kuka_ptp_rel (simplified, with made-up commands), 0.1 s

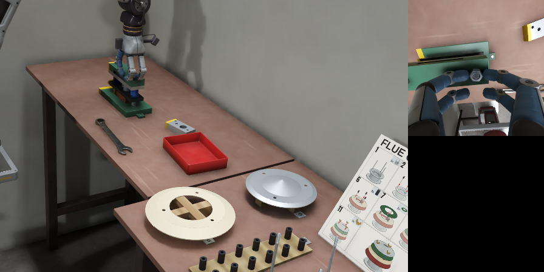R joints -6 23 103 0 55 101, 823 61 978, -1 0 -100, -9 -100 0, 22, tips 18 -19 131, 18 20 131, -18 20 130, -18 -19 131. Torso joints 359. Camera 25 -1435 1650, 54 71 -45, 83 -55 10

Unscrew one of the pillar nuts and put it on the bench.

PTP_REL {A1 -0.37, A2 0.26, A3 -0.58, A4 0.01, A5 0.17, A6 12.78}
GRIP(15.6)
SET_thumb({thumb_x 0.0, thumb_y 1.1, thumb_z 0.0})
SET_index({index_x 0.0, index_y -2.3, index_z 0.1})
SET_middle({middle_x 0.0, middle_y -2.1, middle_z 0.0})
SET_ring({ring_x 0.0, ring_y 2.1, ring_z 0.0})
